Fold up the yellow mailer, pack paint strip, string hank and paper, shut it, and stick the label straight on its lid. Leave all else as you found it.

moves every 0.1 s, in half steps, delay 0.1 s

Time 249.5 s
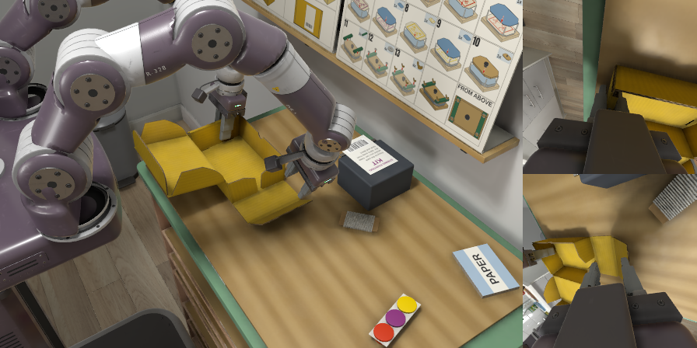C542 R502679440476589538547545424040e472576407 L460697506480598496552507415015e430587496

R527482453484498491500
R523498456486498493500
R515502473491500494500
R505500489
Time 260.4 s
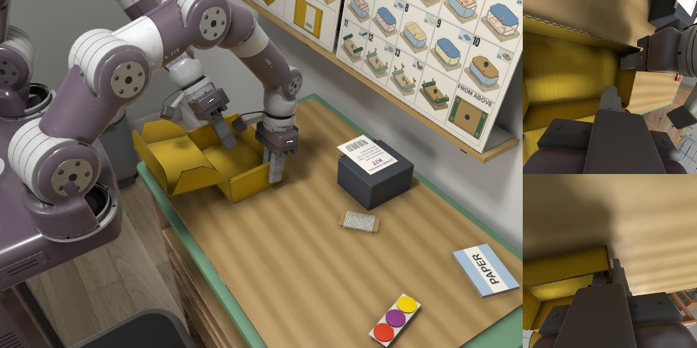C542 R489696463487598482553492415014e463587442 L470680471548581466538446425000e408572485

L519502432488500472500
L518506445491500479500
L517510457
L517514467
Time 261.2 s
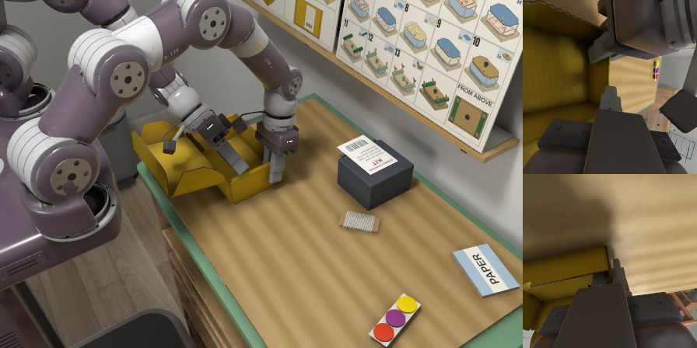C542 R489696463487597482553492416014e464588442 L476682455562567460527433430000e404584477

hold
L499516496501500502500
hold
R499500498499500498508
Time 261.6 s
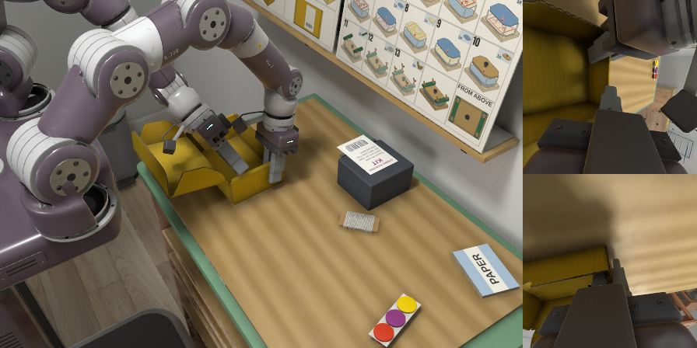C542 R489696463487598482553492416014e464588442 L476682455562567459527433431000e404585477

R499502498 L499520496
L499526496
R497504499499502498508 L499530496
L501532494
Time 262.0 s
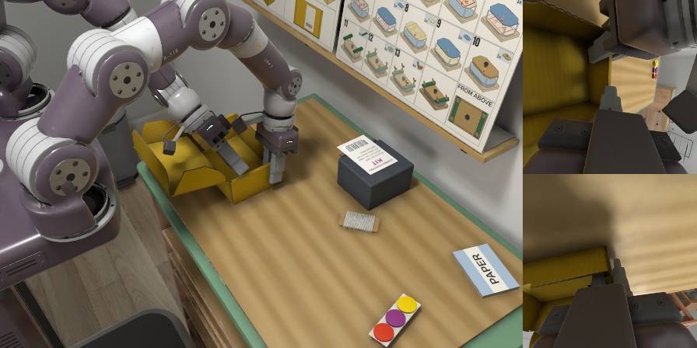C542 R489697463487598482553491415016e464588442 L476683455563566459526432431000e404586477

R497504499498500501508 L501534494
L501538494
L501540494
R504500499 L504502499500500500510
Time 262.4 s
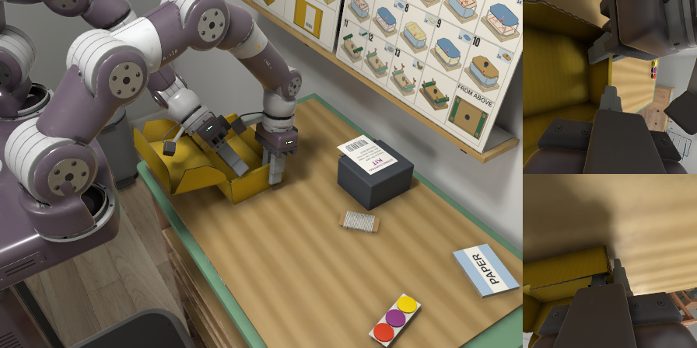C542 R489697463487597482553491416016e464589442 L476683455563565458525431432000e404586477

L504502499501500502505
L509498496
hold
hold
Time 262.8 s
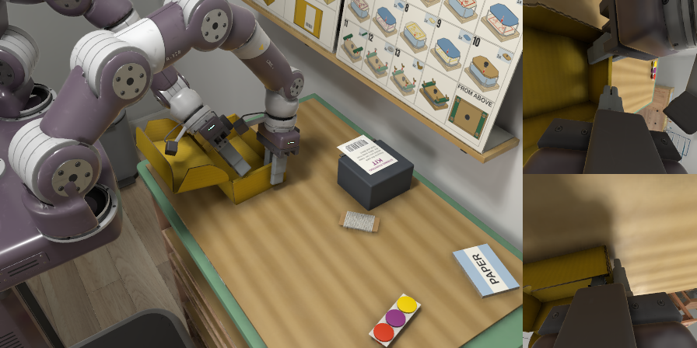C542 R489697463487597482553491416016e464588442 L477683455563565458526431432001e404586477

hold
R497500499
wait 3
R497498499500500500514 L493484504
L491470508
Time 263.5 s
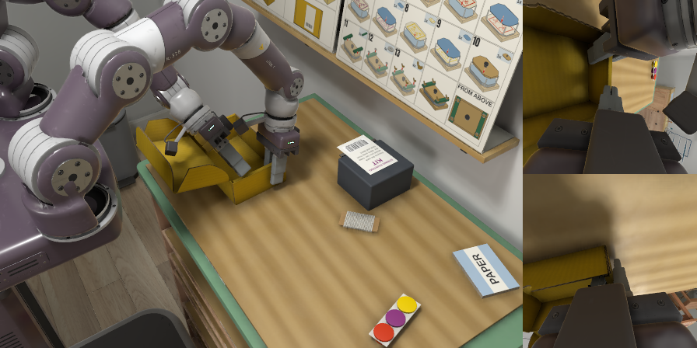C542 R489697463487597481553491416017e464588442 L476683455563566458526432432000e403585477

L494474506
L496490501
R499500498
hold
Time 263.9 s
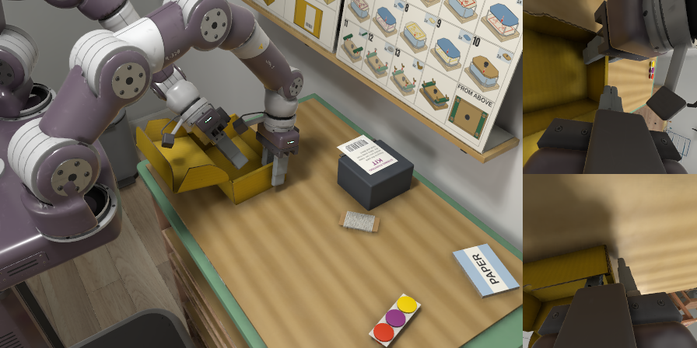C542 R489697463487597481553491416030e464588442 L476679456563566458526432432000e402582478

hold
hold
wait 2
L498498497
hold
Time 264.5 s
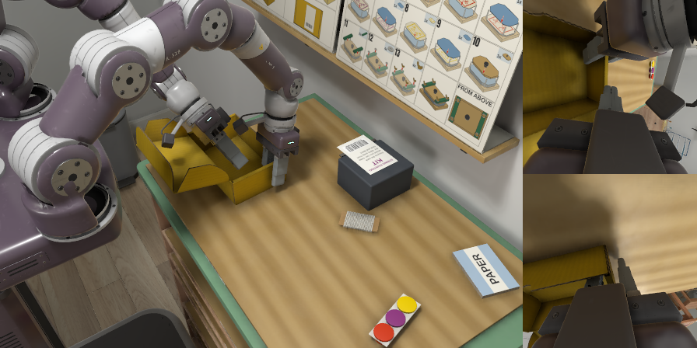C542 R489697463487597481553491416030e464588442 L476679456563566458526432432000e402582478

hold
hold
L489492512504500507500
L482486524509500513500
L486490519
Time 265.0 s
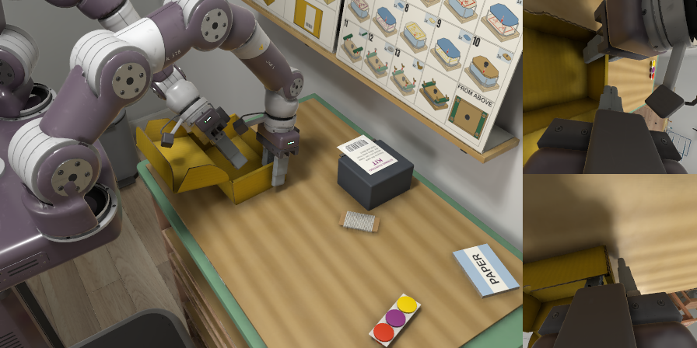C542 R489697463486597481553491416030e464588442 L474678458561569460528434430000e401579478

hold
L498498501
hold
R499496498 L497498502501500502500
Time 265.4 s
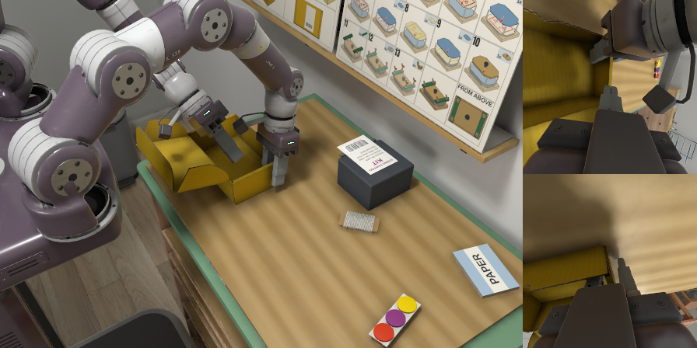C542 R489697463487597481553491416030e464588442 L473677459559571461530436429000e401578479

R497478499 L487490521508500512500
R497456499 L480480538514500517500
R497436499 L478480539514500517500
R497430499 L480484531511500517500
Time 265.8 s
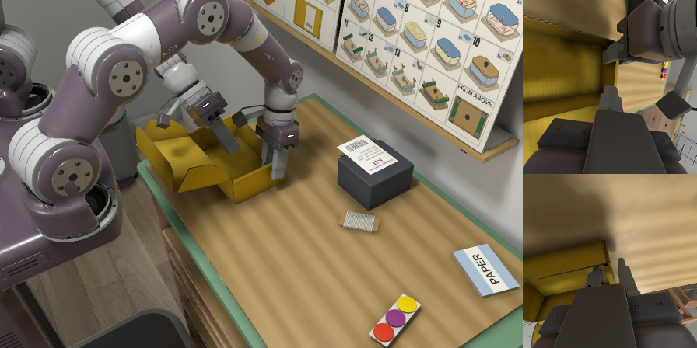C542 R489691462487597482553491416030e463585441 L471674465553578466535444425000e402573480

R499438498 L488492518
R499452498
R499474498
L497498499
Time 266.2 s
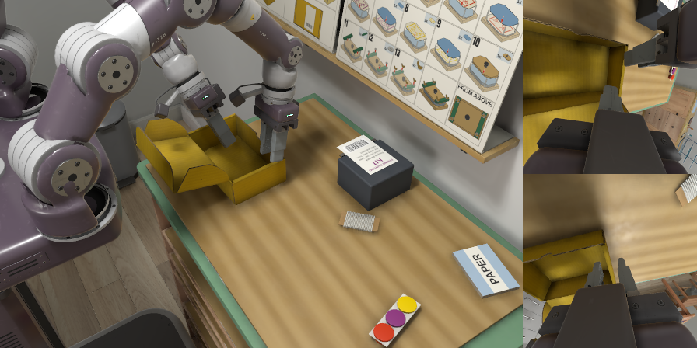C542 R489679463487597482553491416030e459576438 L469673468548582469538448423000e403568481

hold
hold
L499502517508498512500
L501506538514498522500
L503508548518500527500
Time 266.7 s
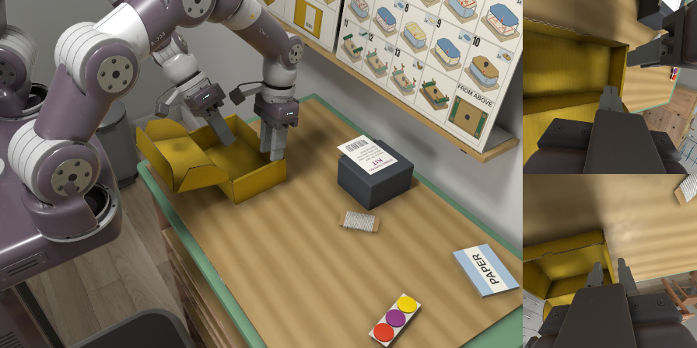C542 R489678462487597481553491416030e459576438 L469673471543586472541454422000e407566482

L504510553519500528500
L502510554519498528500
L501508552518498527500
L498508552519498528500
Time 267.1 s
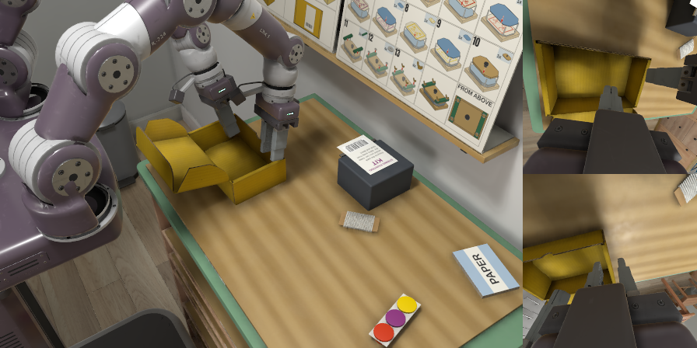C542 R490679463487597481553491416030e459576438 L470676481527595483549471417000e416563484

L498506554519498528500
R497498499 L501506552519498525500
L501504545517498522500
L498502526512500514500
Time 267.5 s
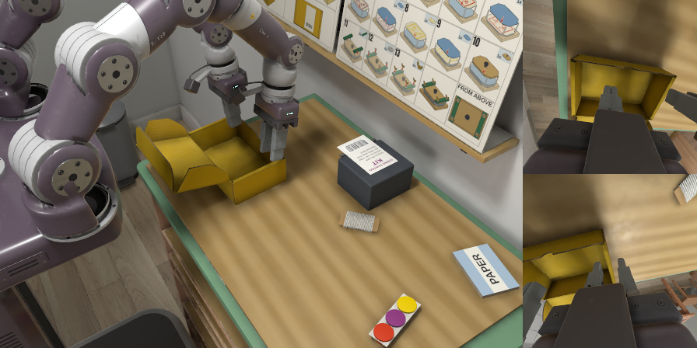C542 R489679462487597481553491416030e459576438 L470677492507600496553492416000e422567486

hold
L497498499
L497498499500500500500
hold
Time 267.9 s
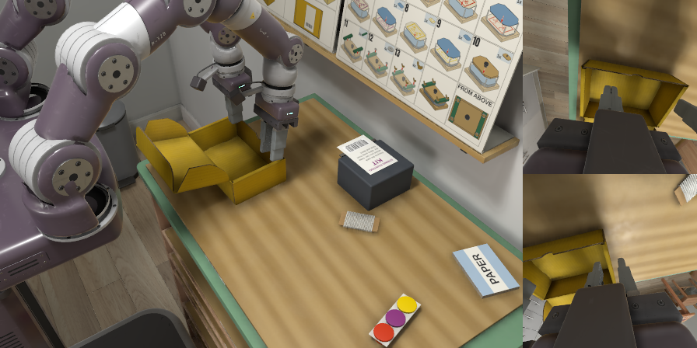C542 R489679462487597481553491416030e459576438 L470678496501600501554500416000e423569487

L496500501501500502500
L474502508509500506500
L449504517519500511500
L435504522524500515500
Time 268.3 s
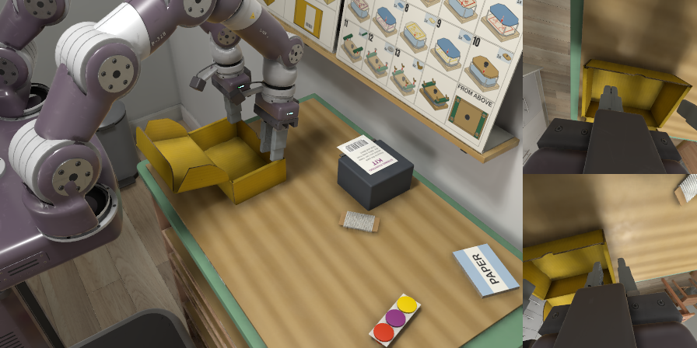C542 R489679463487597481553491416030e459576438 L467679497498600505554506416000e423568486

L435506522524500515500
L453516517518500512500
L474524508510498508500
L489524502
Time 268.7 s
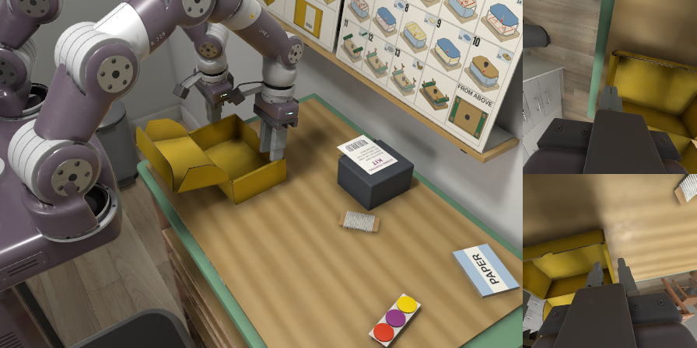C542 R489678462487597481553491416030e459576438 L456681501489598519552522418000e422568484

L496516501
L497512499
L497516499
L496522501
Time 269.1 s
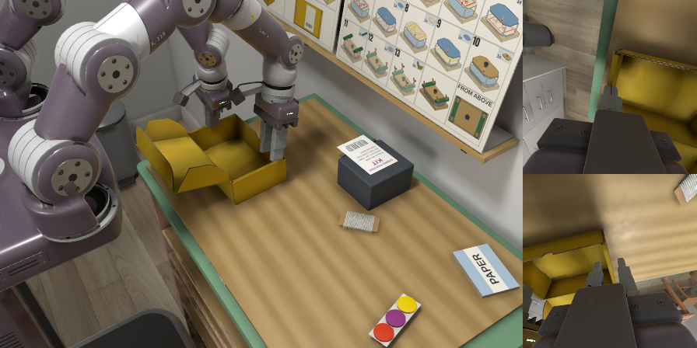C542 R489678462487597481553491416030e459576438 L455684502488597521553524419001e424570484

L496526501
L495526503
L495524503
hold
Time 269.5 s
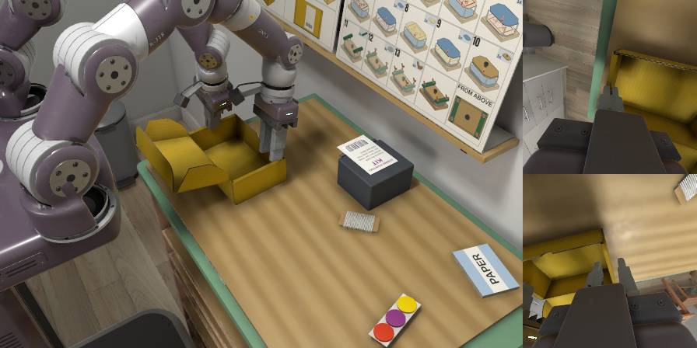C542 R489679462487597482553491416030e459576438 L455685501488597521553525419002e425571484

hold
L498510504
L503496505497500499500
L522482500490500492500
L540470495484500487500
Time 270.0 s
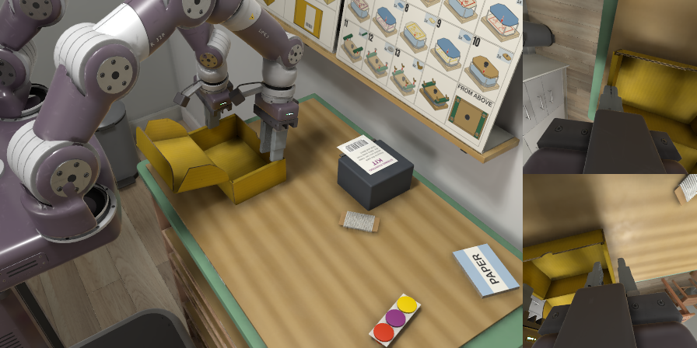C542 R489679463487597481553491416030e459576438 L457684502488597520553523418000e424570485

L542464491481502486500
L538470489482502488500
L524482493489500491500
hold
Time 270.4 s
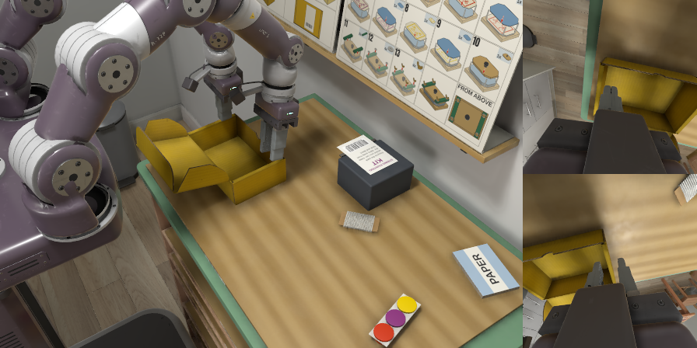C542 R489678462487597481553491416030e459576438 L466677500497600507554508416000e422568487

hold
L497498499
B500500499
B498498491
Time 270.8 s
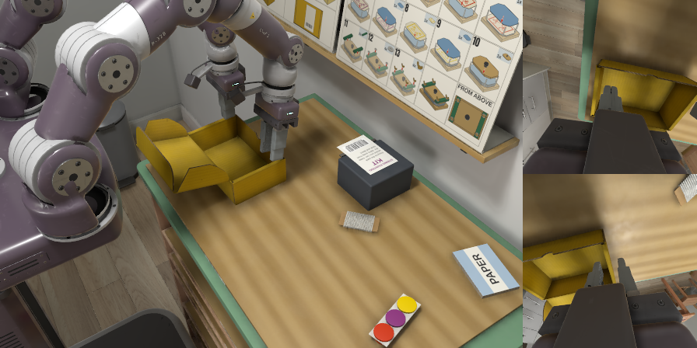C542 R489679462487597481553491416030e459576438 L466677500498600507554507416000e422568487

B496494476
B493491459
B490488446
B488486437
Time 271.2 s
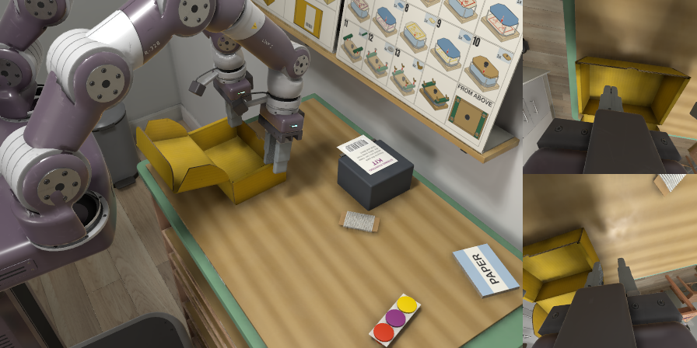C542 R492679449485597482545491411030e459576429 L472677489499600506546506411000e425568481

B487485434
B487485435
B489486441
B491489452
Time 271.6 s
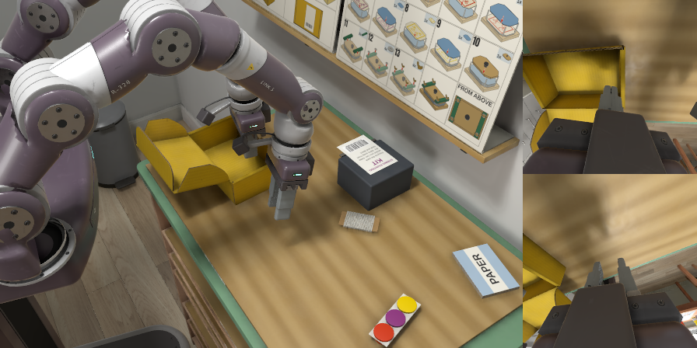C542 R491678413482597487525491404030e455576399 L481677456500600507526507404000e435568457

B494493466
B497496483
hold
hold
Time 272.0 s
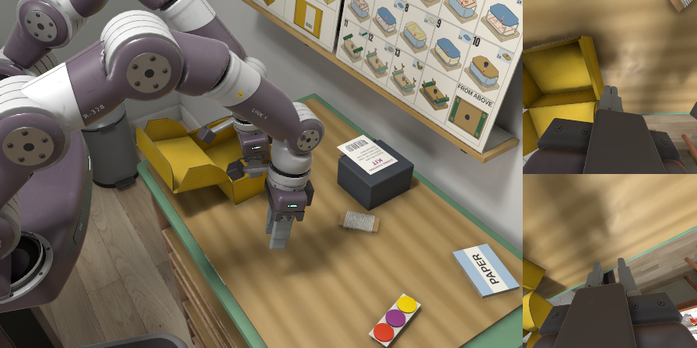C542 R490679403481597488519491402030e453576391 L482677446500600507520507402000e436568451

hold
hold
hold
R519498485504494495504 L482494517500506500506
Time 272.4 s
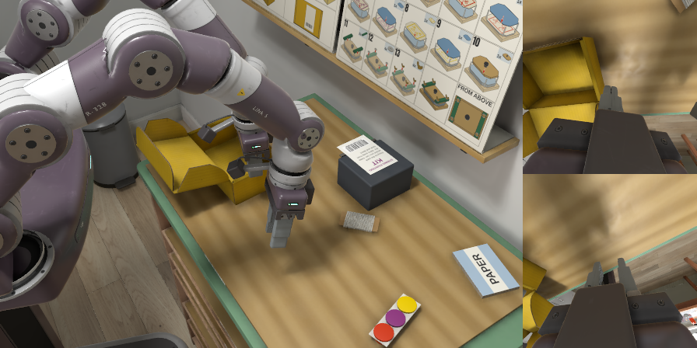C542 R490679403481597488519491402030e453576391 L482677447500600507520507402000e436568451

R546500472505486489510 L466488539500514500509
R568500457507480486500 L451482559498520501500
R584500449511476481507 L442480572498524501505
R592498443512472478500 L436480577498526501500
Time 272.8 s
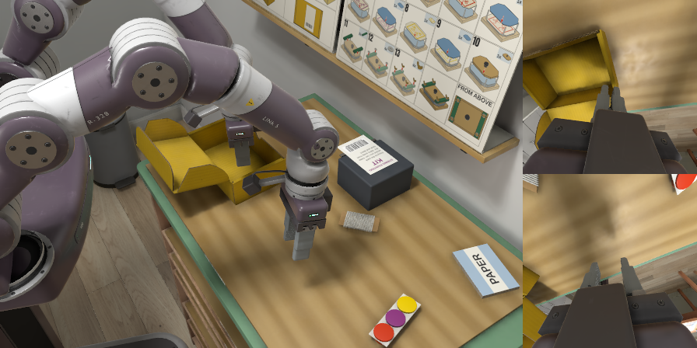C542 R502679396489599491529494405047e455577387 L474675457501600506508506401013e432563455

R593498440512472478506 L432478579498526501505
R594498442512472478500 L432478579498526501500
R594498442511472476507 L434478581499526503505
R592500443511472476500 L434478581499528503500
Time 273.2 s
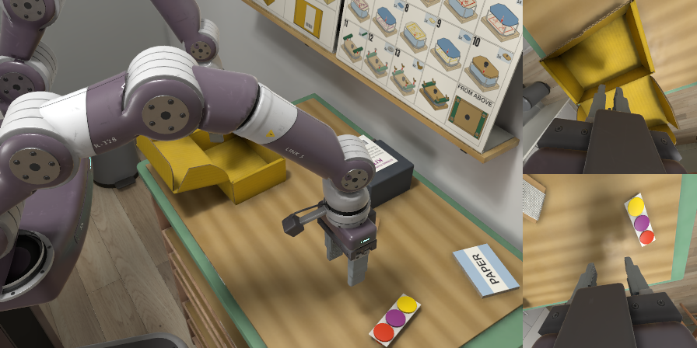C542 R522679384505600500548497412060e461582377 L460670474502600504489504401023e423555466

R587504447512472478500 L434478578499528503505
R570528458512474482500 L432478579499526503500
R548550471511476488500 L434478581499526503505
R522556486510482493500 L434480581501528502500
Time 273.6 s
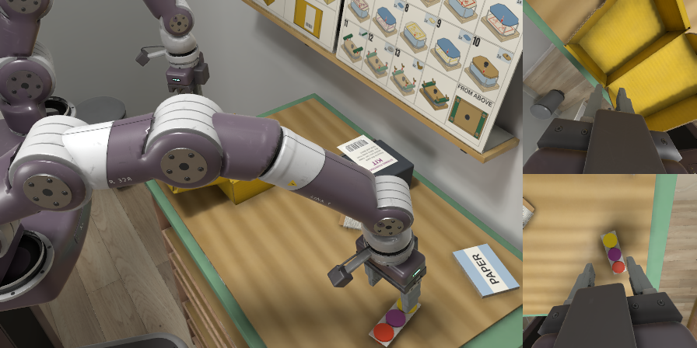C542 R539684374517598511564497424059e467592368 L446666491502600502469503405033e412550475

R505548497508488497503 L434480581500528500505
R498528501503494498500 L435478579498526501500
R498508501 L439480574499524503500
L451484559501520502500
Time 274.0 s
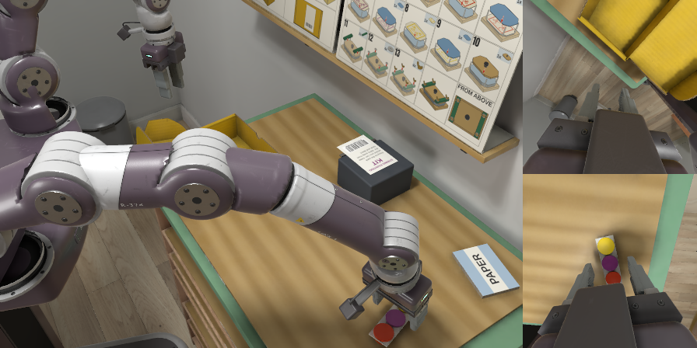C542 R541692373517597516570499429062e470603364 L433662509502600500450502413038e402547482

L464488543501514502500
L481492522
L493496507501502502503
hold
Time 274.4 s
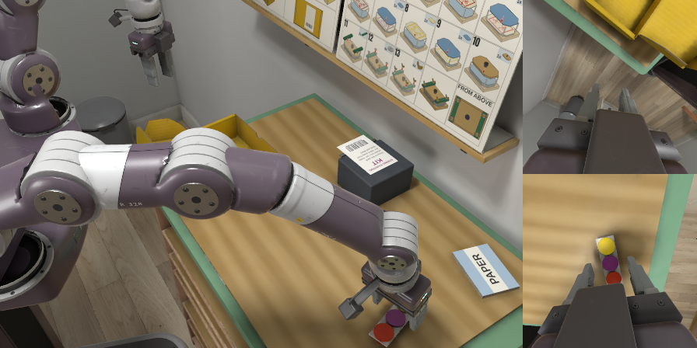C542 R541692373518597516570499429062e470603364 L427660516502600500443501418039e398547485

hold
hold
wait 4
R496498498
hold
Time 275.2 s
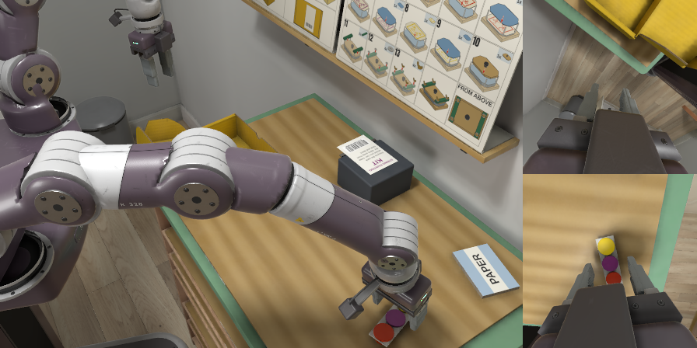C542 R541692373518597516570499429062e470602364 L427660516501600501443501418041e398547485

R499496498
hold
R498500501500498500500
R498512504500494500500
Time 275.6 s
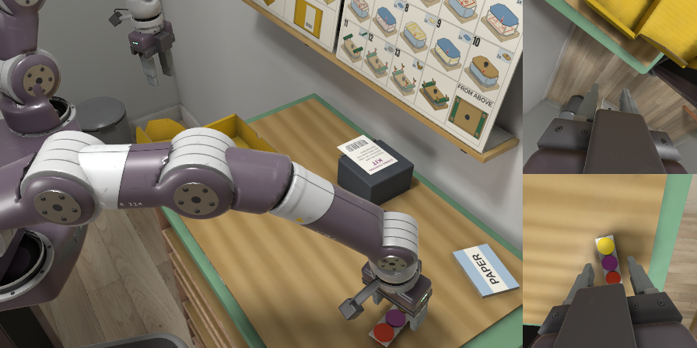C542 R541692373518597516570499429062e470603364 L427660516501600501443501418041e398547485

R499522506500492500500
R499524503500494500500
R498524501
R497522499
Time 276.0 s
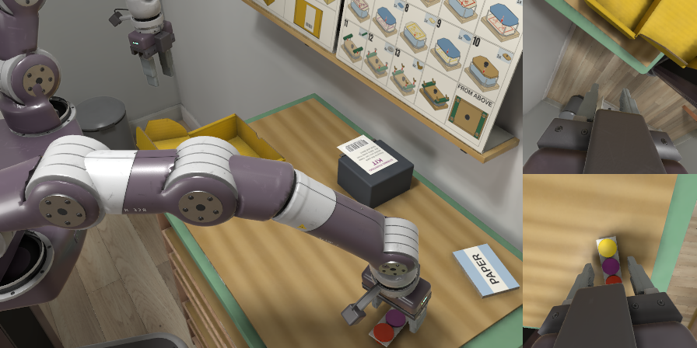C542 R541696374516597517573499432062e471607365 L427660516501600501443501418041e398547485

R497520499
R497512499
hold
hold
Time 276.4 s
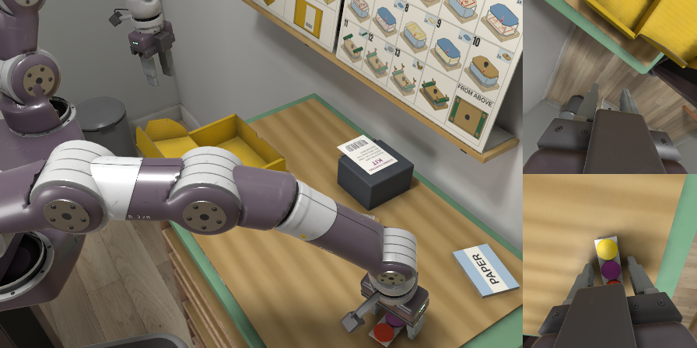C542 R541701374516597517573499432062e471610365 L427660516501600501443501418041e398547485

R499498498500500500468
R499498498
hold
hold
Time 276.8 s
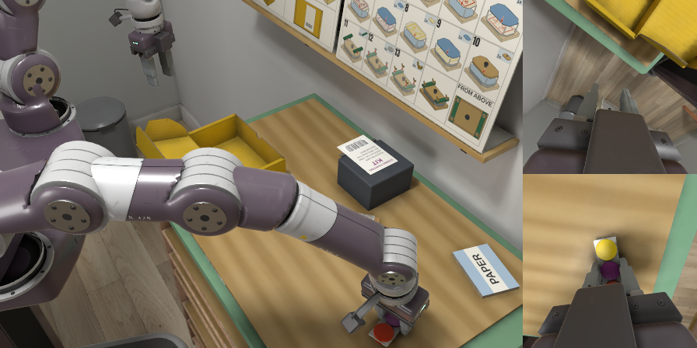C542 R541701374516597517573499432035e471610365 L427660516501600501443501418041e398547485

hold
R497496499500500500494
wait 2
R498494501
R498472501499498496500
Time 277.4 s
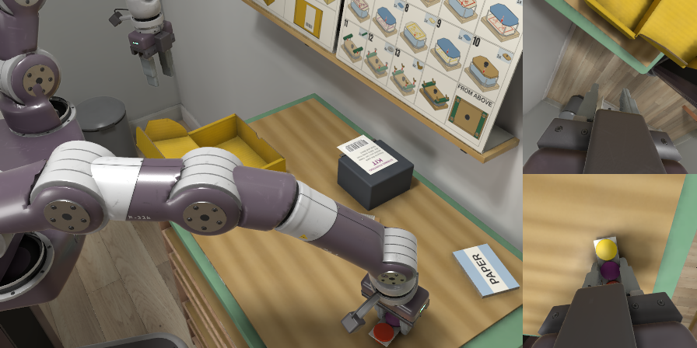C542 R541701374516597517573500432035e471610365 L427660516501600501443501418041e398547485

R497444499500496493500
R496414498502494492500
R494398502501492490500
R481400522499488491500
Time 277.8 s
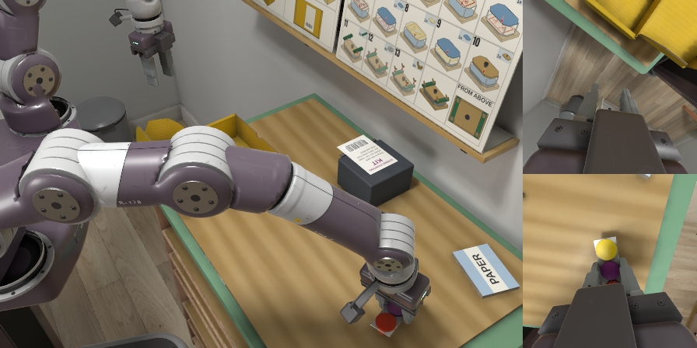C542 R541687374522596518575495434035e467594364 L427660516501600501443501418041e398547485

R465414545500484493500
R449446568499478498500
R437478586499474503500
R432496593499474503500
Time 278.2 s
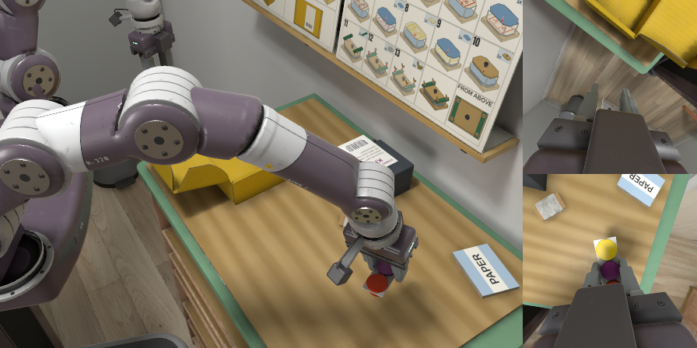C542 R535673382524595520582491443035e461582369 L427660516501600501443501418041e398547485

R431500594499474503500
R430500593499474503500
R429498591501474504500
R430498593499474506500
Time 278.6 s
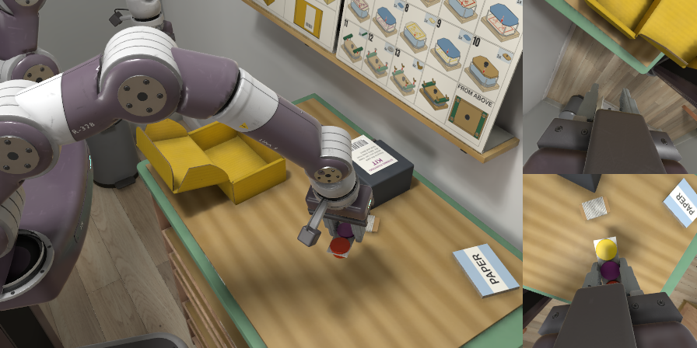C542 R518672405518596523592492462035e453574381 L427660517501600501443501418041e398547485

R430500593498474504500
R430500593499474503500
R430498593499474503500
R430498590499474503500
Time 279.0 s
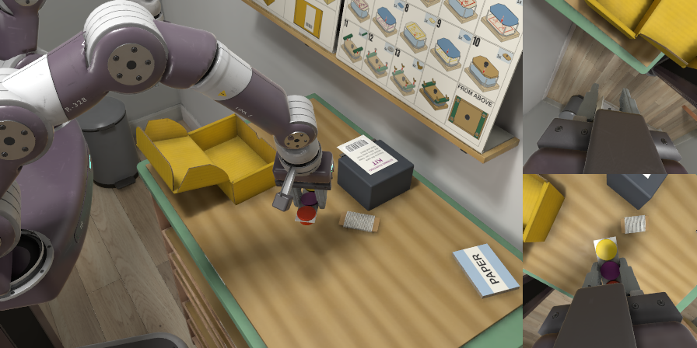C542 R505672422512596524597493478035e449571389 L427660517501600501443501418041e398547485

R431500592501474504500
R431500592501474504500
R431498592499474503500
R429498591499474503500
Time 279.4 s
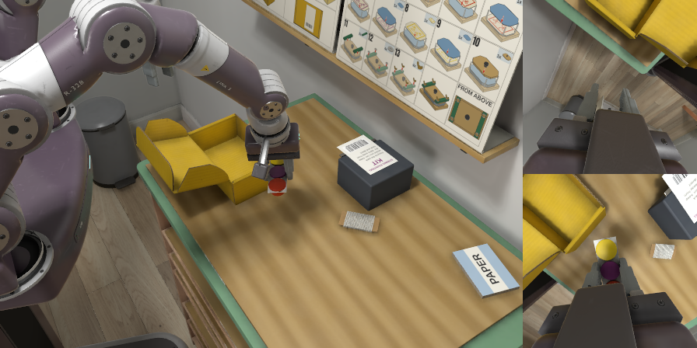C542 R491672442506597524600495497035e443571399 L427660517501600501443501418041e398547485

R429498591499474503500
R430498590501474504500
R430500590501474504500
R430500590499474503500
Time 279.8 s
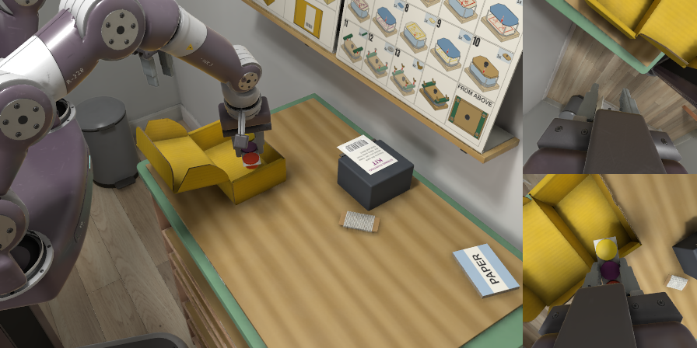C542 R476672462499597523599497516035e437573410 L427660517501600501443501418041e398547485

R432500586499474503500
R442510572501472502500
R457522555501468502500
R475534531501466502500
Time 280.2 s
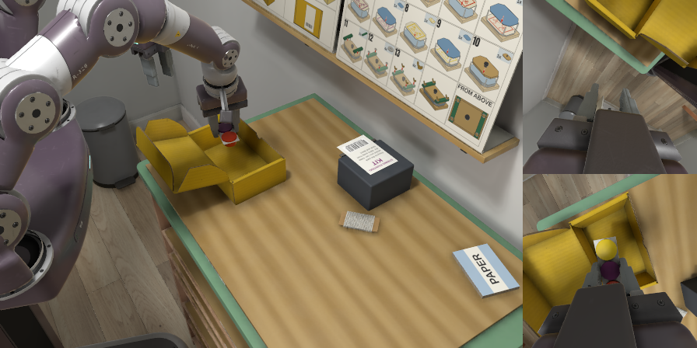C542 R462673480493597522594499535035e432578420 L427660517501600501443501418041e398547485

R489538509501468502500
R497526499501482502500
R498508497502494499500
R498498497
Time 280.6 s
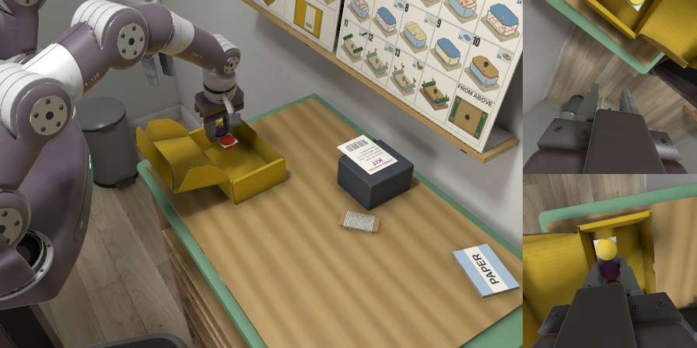C542 R460680484487597520584500554035e434586425 L427660517501600501443501418041e398547485

R498496497500500500500
R499498498
hold
R499502498
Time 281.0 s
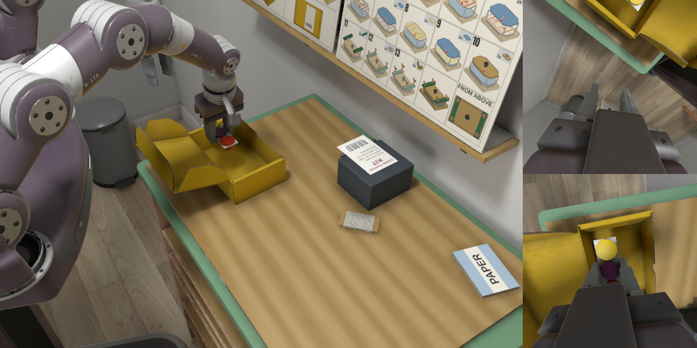C542 R459680484488597520584500554035e434586425 L427660517501600501443501418041e398547485

R498518497
R498536497
R499554498
R499562498
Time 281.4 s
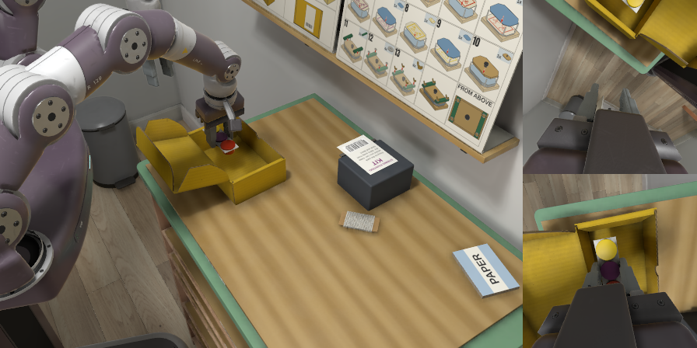C542 R459685484488597520584500554035e434588425 L427660517501600501443501418041e398547485

R499556498
R499542496
R498530497
R498520497502500499510
